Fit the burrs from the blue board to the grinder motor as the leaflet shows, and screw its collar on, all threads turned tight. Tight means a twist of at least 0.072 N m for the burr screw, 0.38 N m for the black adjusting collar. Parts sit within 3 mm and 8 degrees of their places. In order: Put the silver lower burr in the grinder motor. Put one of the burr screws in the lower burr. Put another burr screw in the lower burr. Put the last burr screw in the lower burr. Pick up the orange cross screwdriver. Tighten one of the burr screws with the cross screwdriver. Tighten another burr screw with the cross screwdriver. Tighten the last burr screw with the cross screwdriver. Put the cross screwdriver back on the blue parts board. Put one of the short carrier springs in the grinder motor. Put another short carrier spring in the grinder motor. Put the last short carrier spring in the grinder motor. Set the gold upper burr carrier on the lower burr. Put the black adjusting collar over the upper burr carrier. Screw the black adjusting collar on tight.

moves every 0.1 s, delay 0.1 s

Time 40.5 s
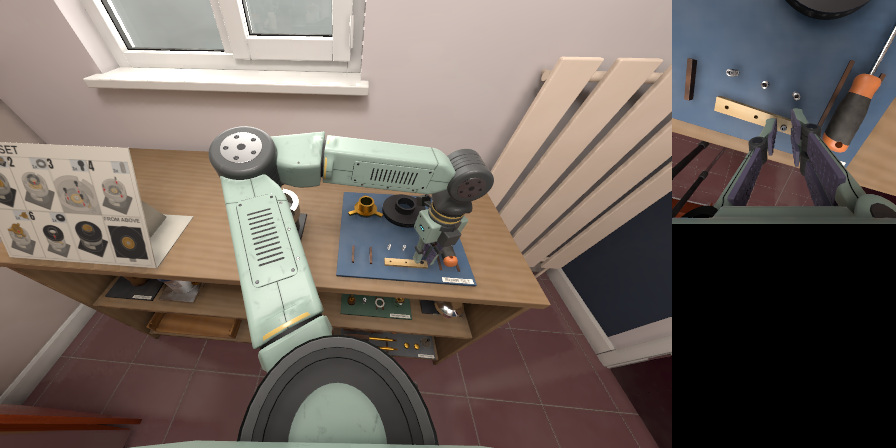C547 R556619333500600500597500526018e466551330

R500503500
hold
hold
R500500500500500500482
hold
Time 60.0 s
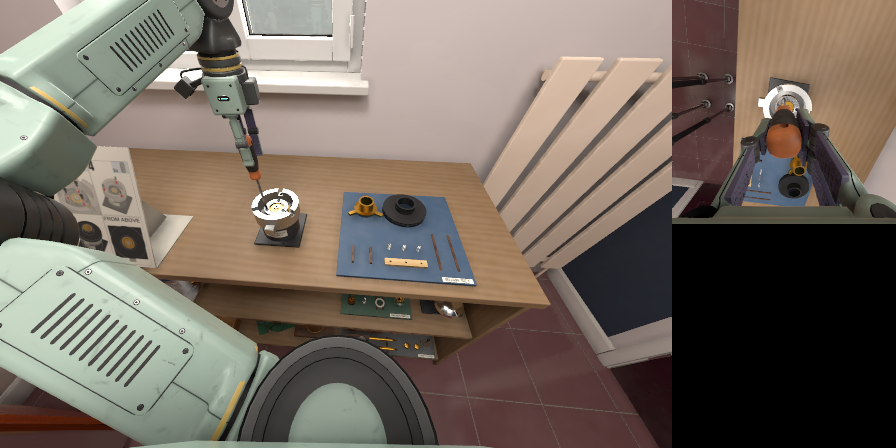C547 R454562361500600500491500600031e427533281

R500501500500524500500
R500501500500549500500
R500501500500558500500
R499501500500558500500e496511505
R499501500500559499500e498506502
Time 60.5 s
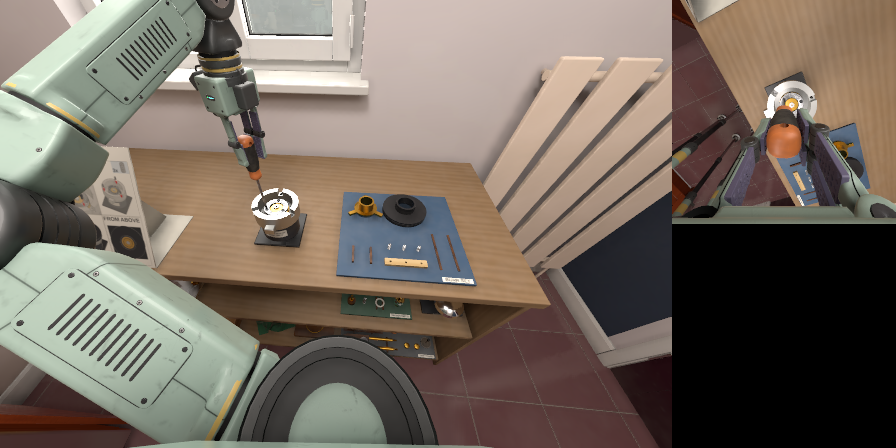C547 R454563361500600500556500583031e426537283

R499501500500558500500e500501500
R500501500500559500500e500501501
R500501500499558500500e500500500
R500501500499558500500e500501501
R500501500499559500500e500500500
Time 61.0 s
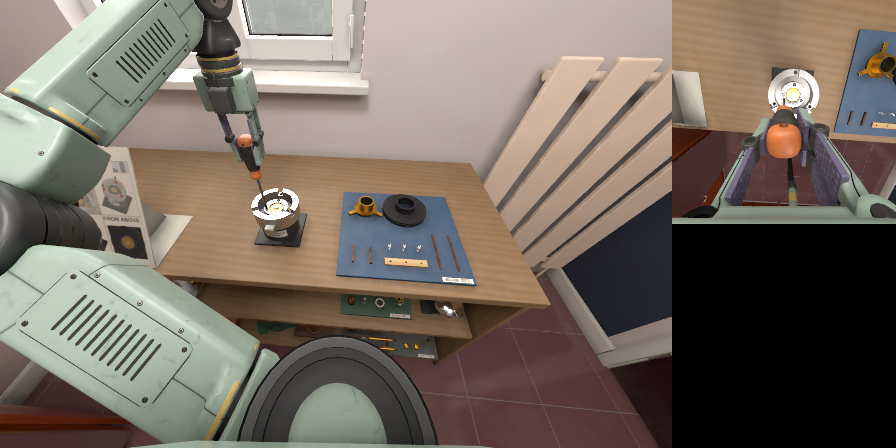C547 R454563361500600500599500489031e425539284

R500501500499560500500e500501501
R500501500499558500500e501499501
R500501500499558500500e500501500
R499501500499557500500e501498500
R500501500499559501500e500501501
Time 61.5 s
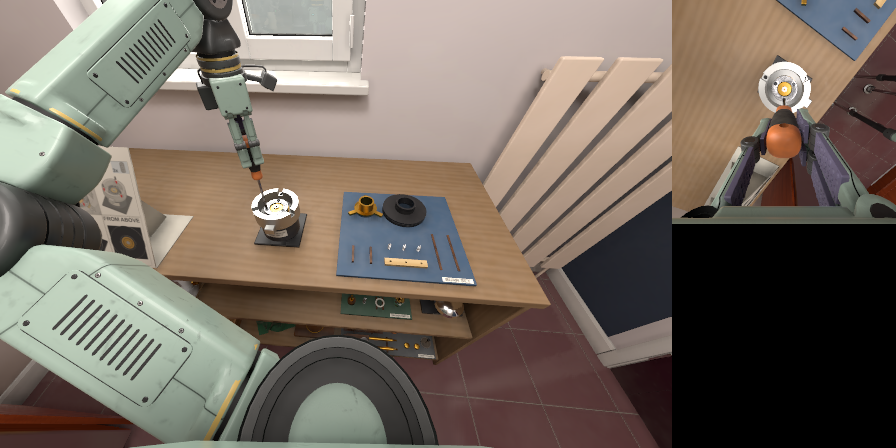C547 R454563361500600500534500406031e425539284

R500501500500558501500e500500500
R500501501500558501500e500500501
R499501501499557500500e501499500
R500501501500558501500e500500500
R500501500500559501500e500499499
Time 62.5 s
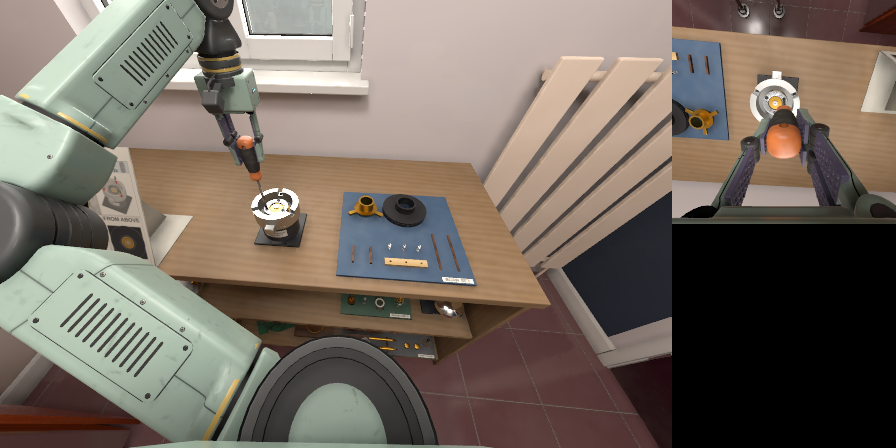C547 R454563361500600500400500502031e425541285

hold
R500498500
R500496501500495500500
R500495500500475500500
R500497500500453500500
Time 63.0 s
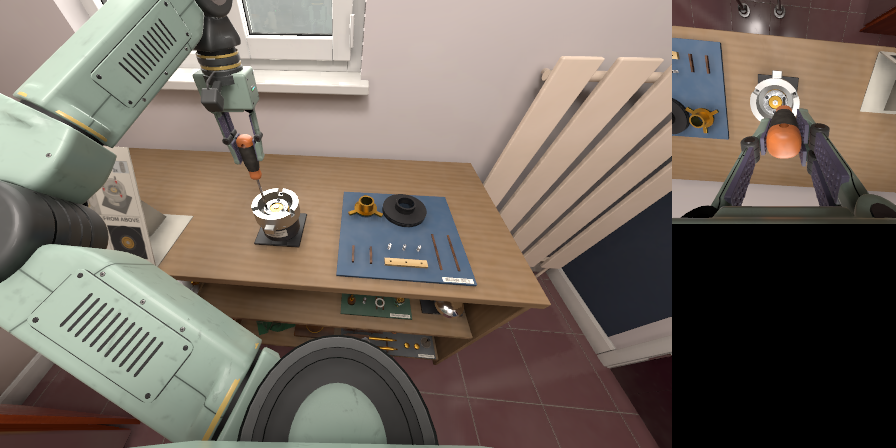C547 R454562361500600500400500496031e425540285

R499499500500442500500e505481489
R499500500500440500500
R500500499500440500500e503491496
R500499499500440500500e500499499
R500500500500441500500e499502500
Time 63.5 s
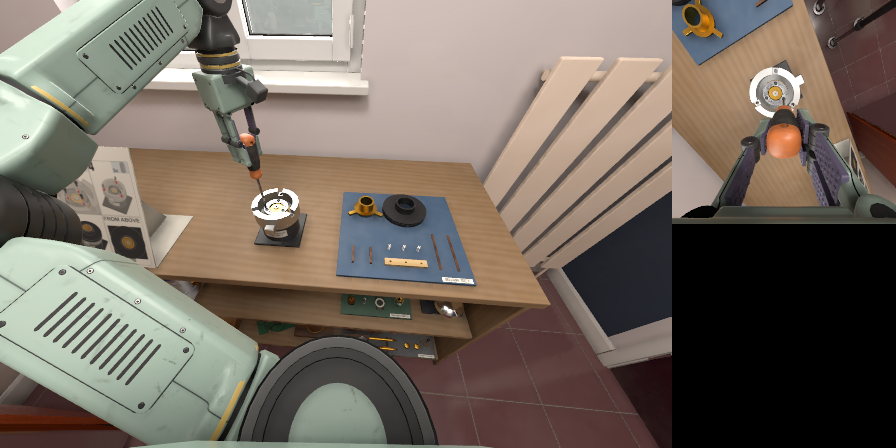C547 R454562361500600500456500410031e427533281

R500500500500440500500e499502501
R500500500500440500500e500500499
R500499500500441501500e500501500
R500499500500440501500e501498498
R500500500501442500500e500499499
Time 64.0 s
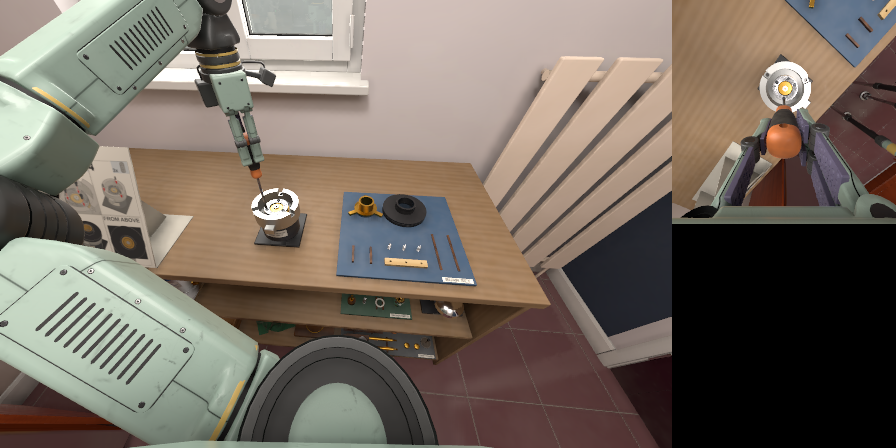C547 R454561361500600500562500421031e427533282

R500500499501440500500e500499498
R500500499500440500500e499502500
R500500500500441500500e499501501
R500500501500441500500e500500500
R500500500500441500500e500502501
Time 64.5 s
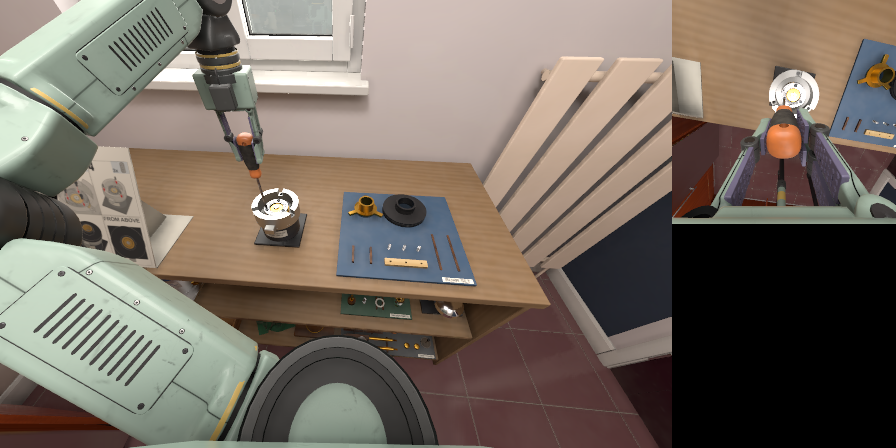C547 R454562361500600500598500521031e427534281

R501499500500440500500e501499500
R500499500500439500500e499501500
R500499500500441500500e500500501
R500500500500441500500e500501500
R500501500500444500500
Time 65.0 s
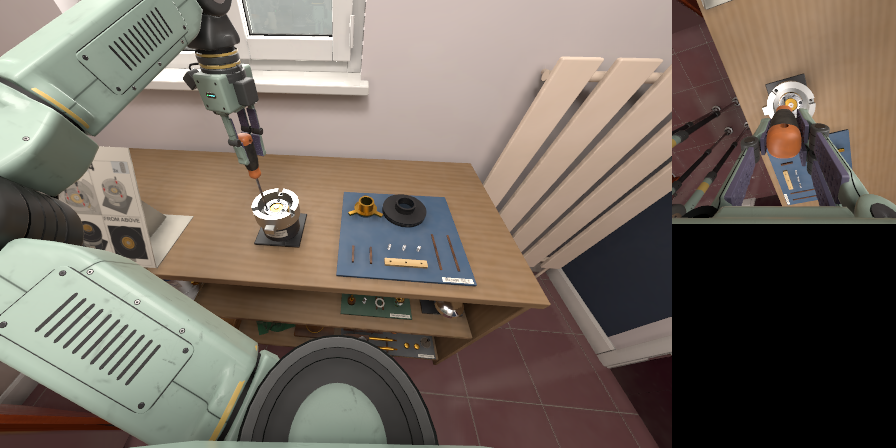C547 R454562361500600500524500597031e427533281

R500503500500465500500
R500505500500492500500
R500504500500523500500
R500502500500547500500
R500502500500558500500
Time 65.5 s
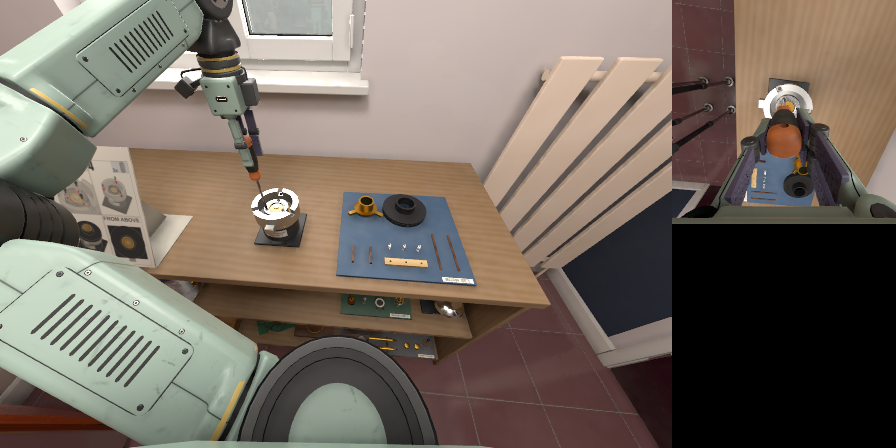C547 R454563361500600500506500600031e427533281

R500502500500561500500
R500502500500561500500e497509504
R500502500500560500500e499503501
R499502500499561500500e500498498
R499502500499561500500e499502500
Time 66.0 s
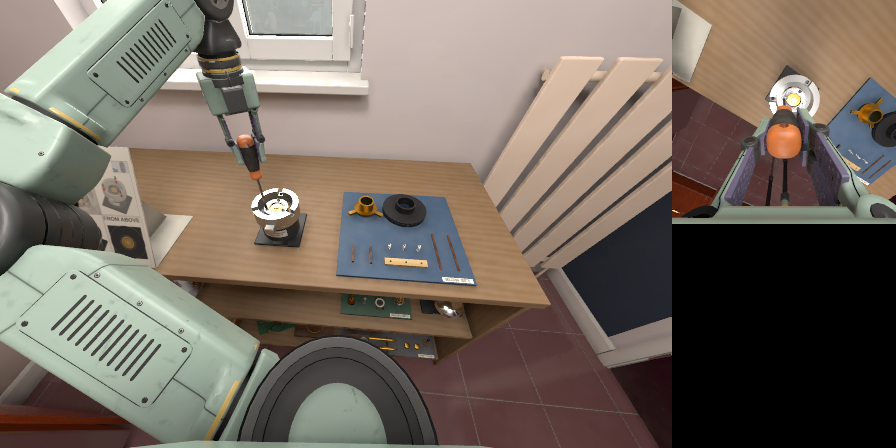C547 R454563361500600500592500539031e425539284

R499502500499561500500e500500500
R500502500499560500500e500502502
R500502500499560500500e500500500
R500502500499560500500e500501502
R500502500499560500500e501499500
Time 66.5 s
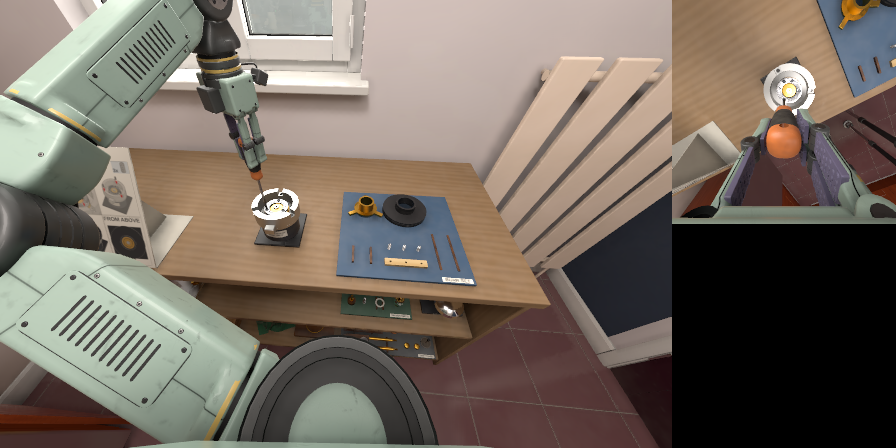C547 R454563361500600500575500434031e425539284

R500502501499561501500e500502502
R500502500499561501500e500501501
R500502500499561500500e500502501
R499502500500560500500e500499499
R500502501499560501500e500501501
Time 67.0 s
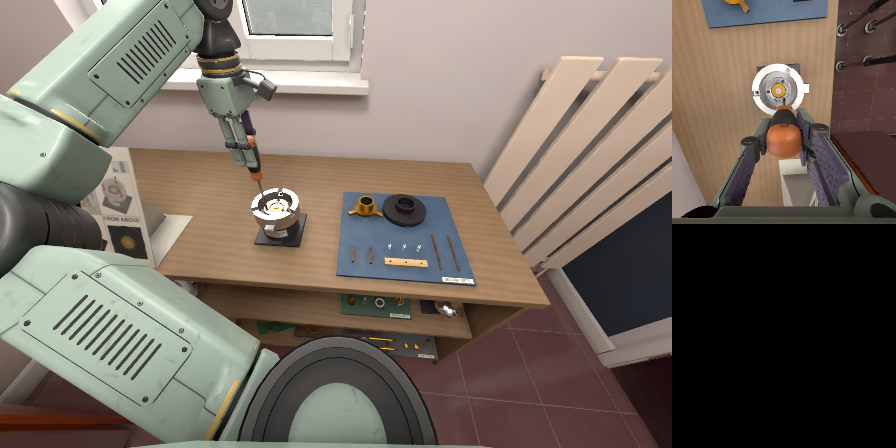C547 R454563361500600500473500404031e425539284

R500502501500561501500e501497499
R500502501500560501500
R500502500500560500500e499501500
R500502500500557500500e500499499
R500502500500535500500
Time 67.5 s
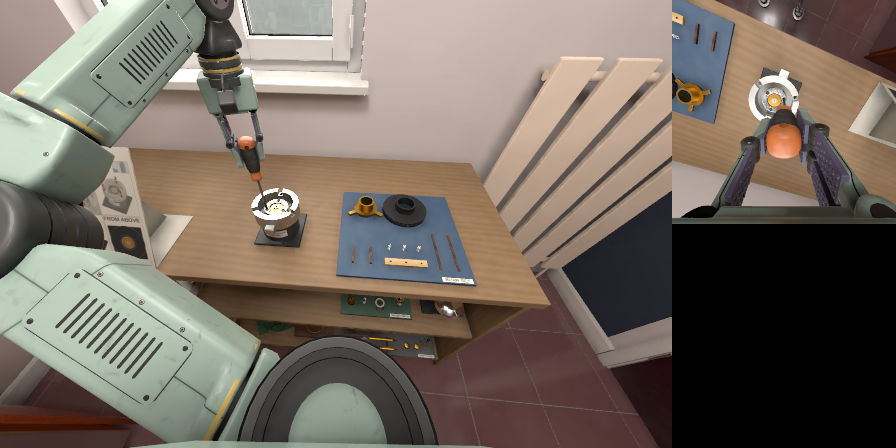C547 R454563361500600500402500481031e425540284

hold
R500502501500502500500
hold
R499501500
R499498500
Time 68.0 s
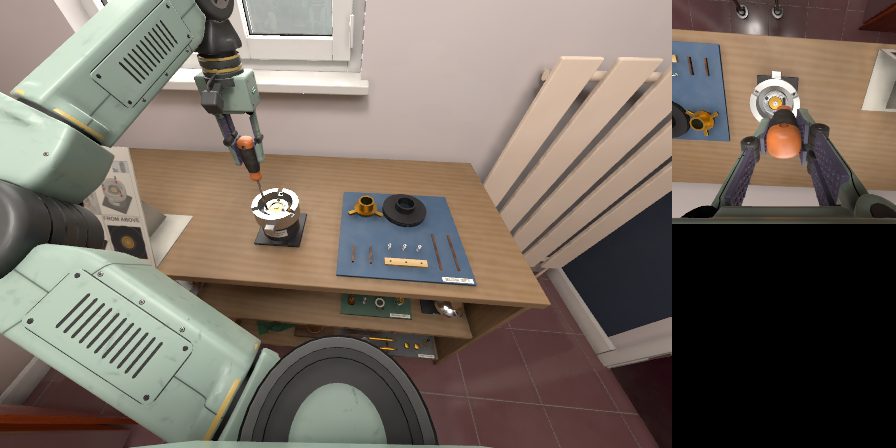C547 R454563361500600500400500503031e425540285

R500496500500496500500
R500495500500475501500
R500497500500453501500
R500499500501443500500
R500500500501440500500e502491494
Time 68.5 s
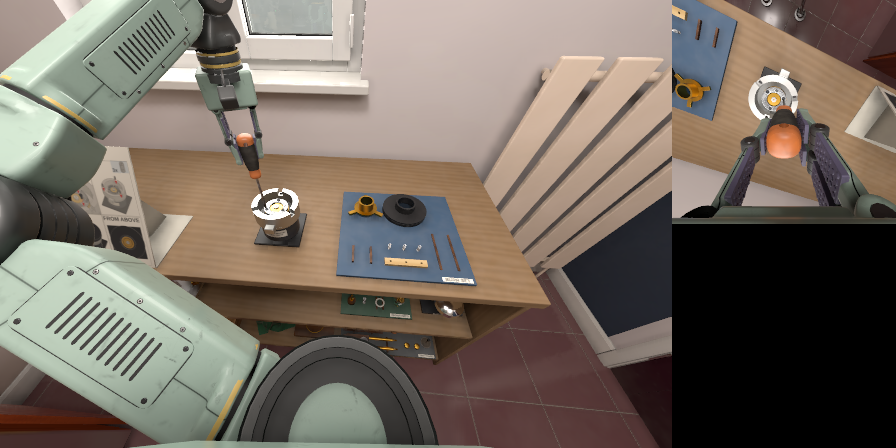C547 R454561361500600500410500457031e426536283

R500500500500440500500
R499500500500439500500e500499498
R499500500501441500500e499501499
R500500500501440499500e499502500
R500499499500439500500e500501501
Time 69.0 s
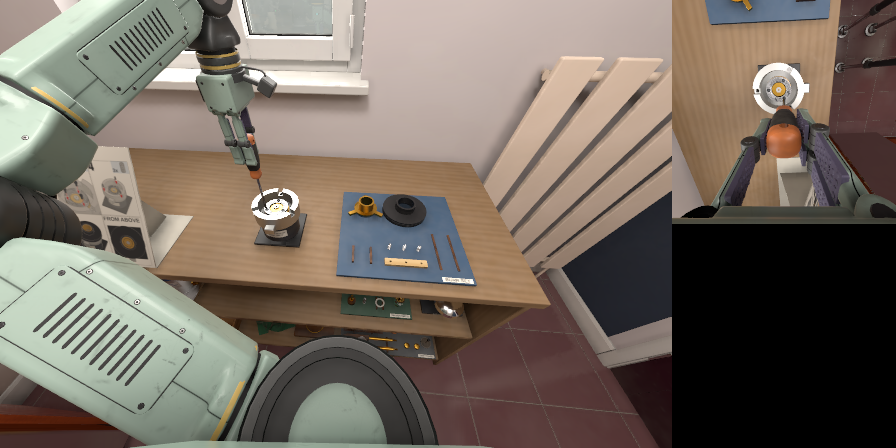C547 R454562361500600500499500400031e427533281

R500500500500440500500e500501501
R500500500500441500500e499502501
R500500499500440500500e500499499
R500500500500440500500e499501500
R500499500500441500500e501498498
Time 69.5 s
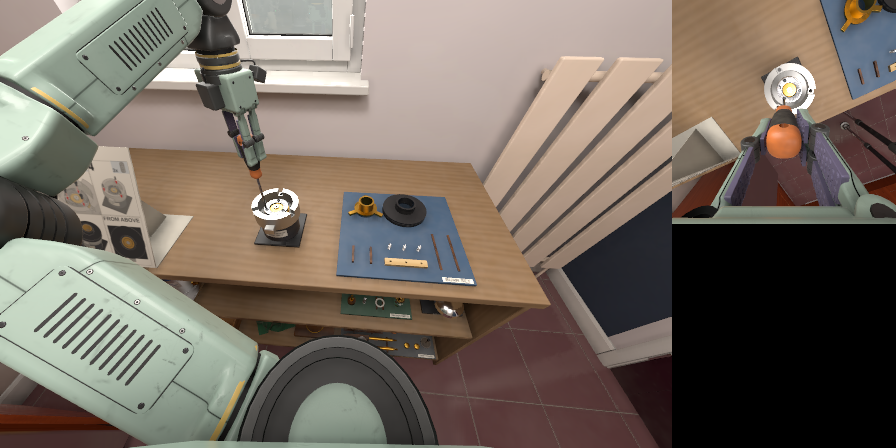C547 R454562361500600500590500455031e427533281

R501500500500440500500e500500499
R501500499500440500500e500500499
R501500500500439500500e499501500
R500499500500440500500e499502500
R500499500500440500500e500499499
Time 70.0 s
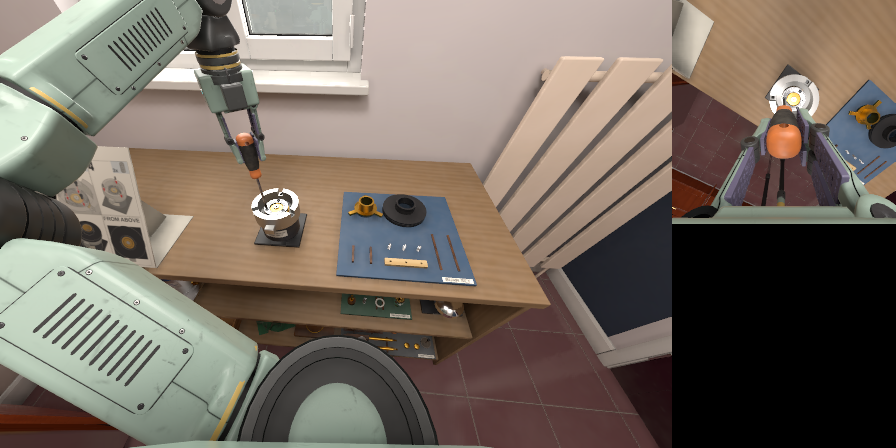C547 R454562361501600500579500561031e427533281

R500500500500440501500e500501501
R500500500500440501500e501499500
R500501501500445500500e501497498
R500503500500464500500
R500505500500491500500
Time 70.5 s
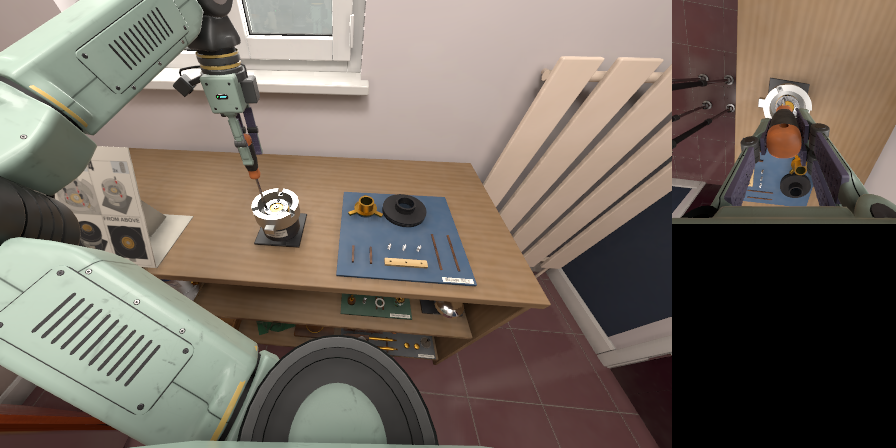C547 R454562361500600500486500599031e427533281

R500504500500523500500
R500502500500548500500
R500502500500558500500
R500502500500559500500e496513506
R500502500500560499500e498508503
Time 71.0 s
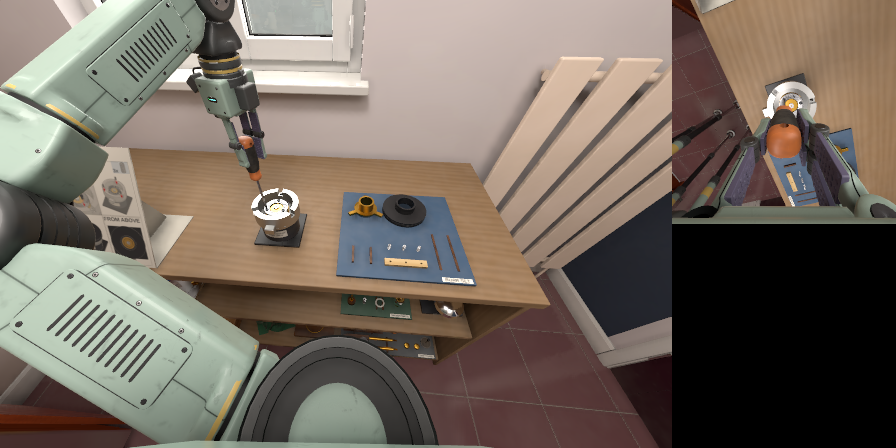C547 R454563361500600500548500587031e426537283

R500502500500561500500e499502500
R500502500499560500500e499502501
R499502500499560500500e500498499
R499502500499561500500
R499502500499561500500e501500500
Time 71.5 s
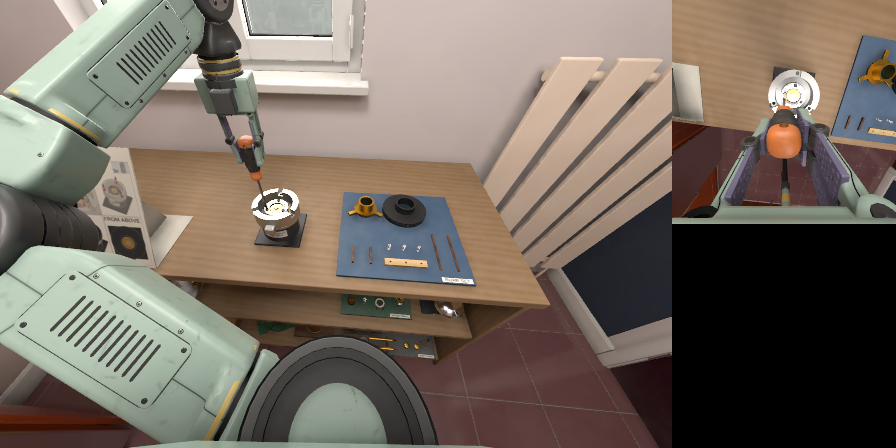C547 R454563361500600501600500494031e425539283

R500502501499560500500
R500502500499561500500e501498499
R500502500499561501500
R499502500500561500500e500498499
R500502501499560500500e500500501
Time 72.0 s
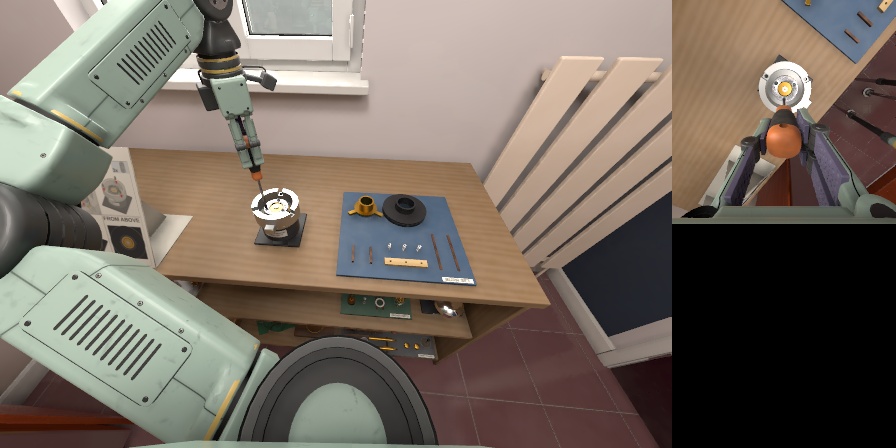C547 R454563361500600500539500408031e425540284

R500502500499561500500e500499499
R500502500500561501500e500501501
R500502500500560500500e500499499
R500502501499561501500e500502502
R500502501499560501500e501499500
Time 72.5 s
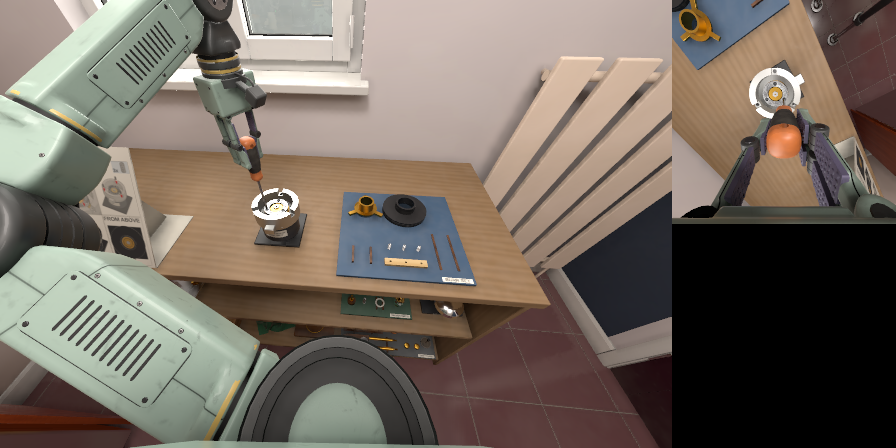C547 R454563361500600500434501425031e425539284

R500502500500560500500e500501502
R500502500500557500500
R500502500500535500500
R500502500500513500500
R500502500500502500500
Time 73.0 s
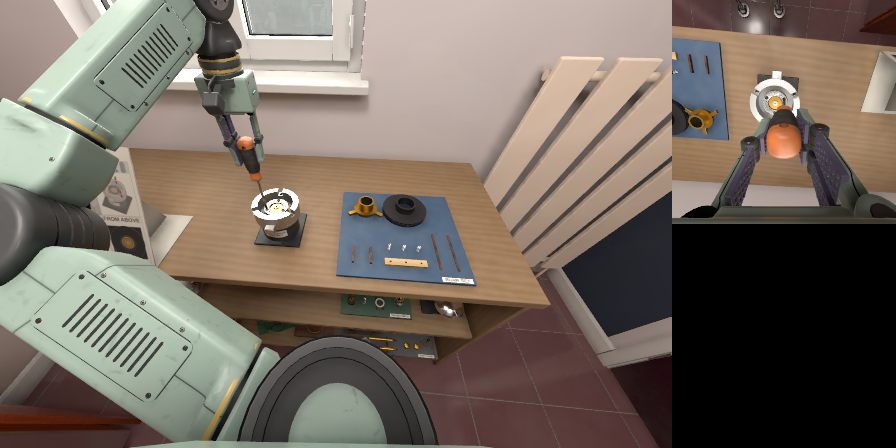C547 R454563361500600500400500502031e425542285

hold
R500501501
R500498501
R500496500500496500500
R500495500500476500500
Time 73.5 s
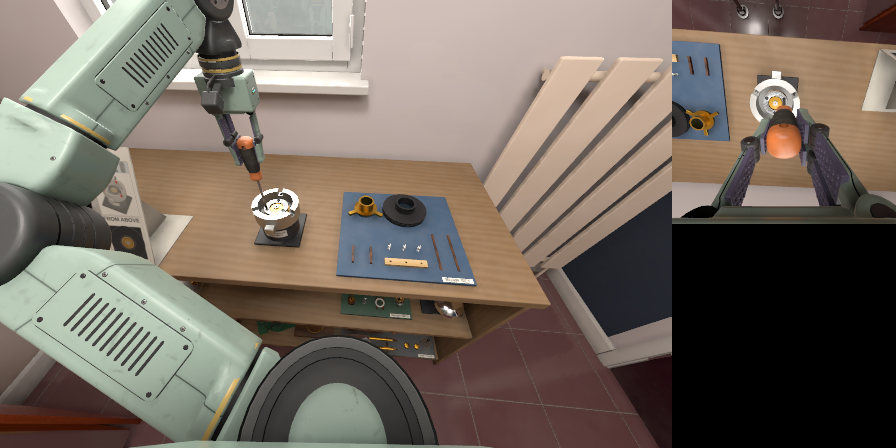C547 R454563361500600500400500502031e425542286

R499497500500453501500
R499499500500442500500
R500500499501441500500e505481488
R500500500501440500500e503489493
R500499500500440500500e502495497
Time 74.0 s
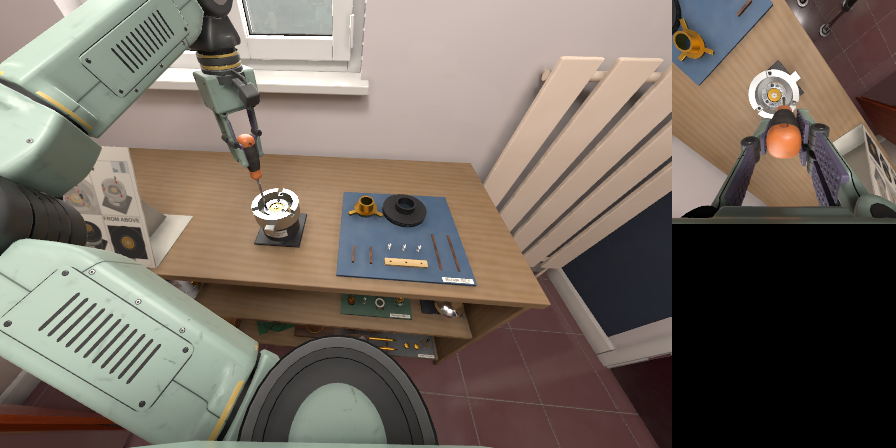C547 R454562361500600500437500422031e427534282

R499500500500440500500e500501501
R499500500500441500500
R500500500501441500500e500499499
R500499499501440500500e499501500
R501500499500440500500e499502501
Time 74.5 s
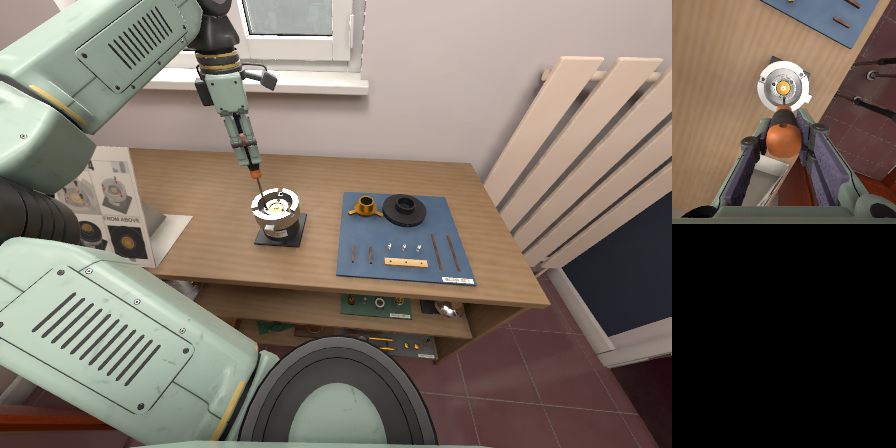C547 R454562361500600500543500410031e427533281

R500500500500441500500e499502502
R500500500500440500500e500500500
R500500500500441500500e500501500
R500499500500440500500e500500499
R501500500500440500500e499501500
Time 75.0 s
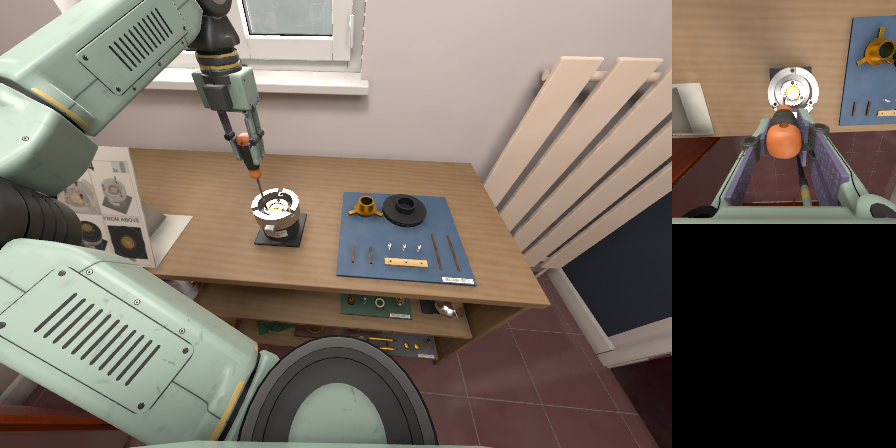C547 R454562361500600500600500499031e427533281

R501500500500441500500e499502500
R500500500500441500500e500501500
R500499500500440500500e501498499
R500499500500439500500e501497498
R500500500500439501500e500501500
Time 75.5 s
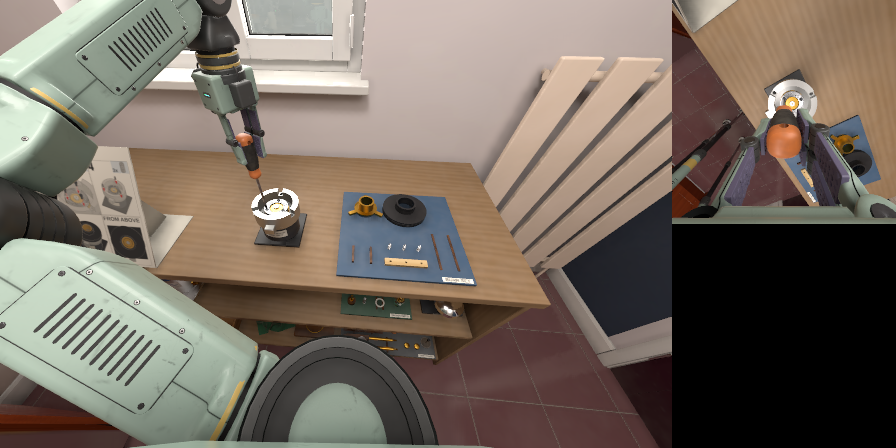C547 R454562361500600500546500589031e427533281

R500501500500444500500e500500500
R501503500500466500500
R500505500500491500500
R500504500500523500500
R500502500500547500500e496511505
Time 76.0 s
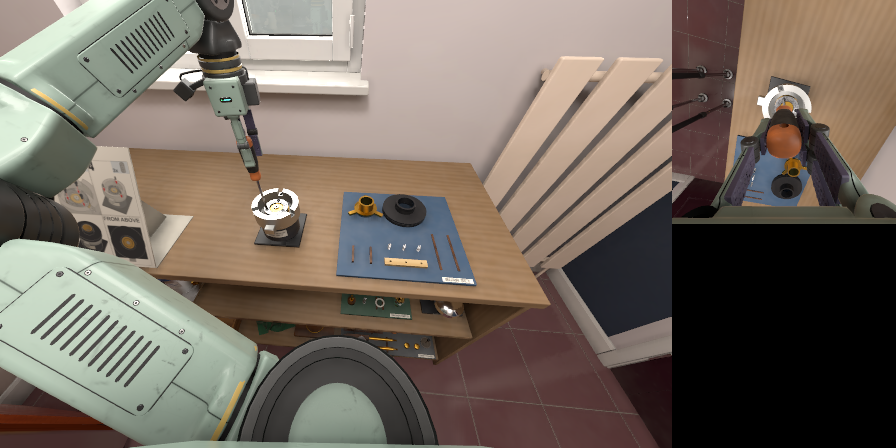C547 R454563361500600500489500599031e427533281

R500502500500557500500
R500502500500560500500
R499502500500561500500e497507503
R499502500499560499500
R499502500499559500500e500500499
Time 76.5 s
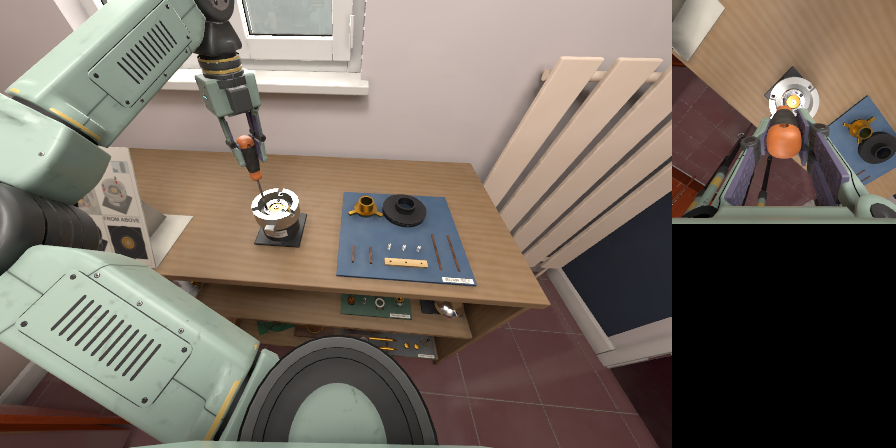C547 R454563361500600500582500558031e425539284

R500502500499561500500
R500502500500560500500e500499499
R500502500499560500500
R499502500499559500500e500499499
R500502500499561500500e501497499
